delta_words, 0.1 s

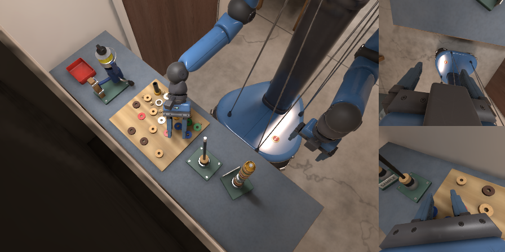R -83 826 321, -6 66 -75, -100 0 8, 42. L 349 767 247, 0 100 0, -72 0 70, 94. Base. Camera 892, -4 92 39, 100 5 0

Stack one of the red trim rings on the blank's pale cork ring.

R left 35 down 9 away 21 cw 4 L right 0 B500500500
